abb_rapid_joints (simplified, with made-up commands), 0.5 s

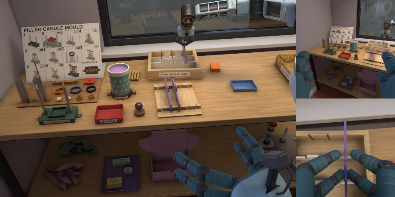R joints 73 67 -81 75 -131 78 -2, 534 -593 167, 15 -56 -81, -96 -27 0, 15, tips 19 -15 131, 19 16 131, -19 8 129, -19 -8 129. L joints -28 19 67 129 124 -86 36, 316 357 349, 70 -71 -8, -72 -70 -3, 112, tips 19 66 131, 19 -66 131, -19 -66 131, -19 66 131. Torso joints 739. Base. Camera 319 673 677, 27 -78 -57, -95 -30 -5
T_ROB_R: MoveAbsJ [72.7,67.4,-80.6,74.6,-130.6,78.5,-2.3], v10, fine, tool0;
T_ROB_R: g_MoveTo 14.7;
T_ROB_R: Set_thumb [18.6,-15.4,130.7];
T_ROB_R: Set_index [18.6,15.5,130.8];
T_ROB_R: Set_middle [-18.6,8.0,129.0];
T_ROB_R: Set_ring [-18.6,-7.8,128.9];
T_ROB_L: MoveAbsJ [-27.7,19.0,67.2,129.4,123.8,-85.6,35.8], v10, fine, tool0;
T_ROB_L: g_MoveTo 111.7;
T_ROB_L: Set_thumb [18.6,66.1,131.0];
T_ROB_L: Set_index [18.6,-66.2,131.0];
T_ROB_L: Set_middle [-18.6,-66.2,131.0];
T_ROB_L: Set_ring [-18.6,66.1,131.0];
Set_torso [739.1];
Set_base [0.0,0.0,0.0];

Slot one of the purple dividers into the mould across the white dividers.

T_ROB_R: MoveAbsJ [70.5,66.6,-81.2,73.3,-131.1,75.9,-0.9], v40, fine, tool0;
T_ROB_R: g_MoveTo 15.1;
T_ROB_R: Set_thumb [18.6,-15.1,130.7];
T_ROB_R: Set_index [18.6,15.3,130.7];
T_ROB_R: Set_middle [-18.6,-7.4,121.2];
T_ROB_R: Set_ring [-18.6,7.7,121.1];
Set_base [0.1,0.1,0.0];
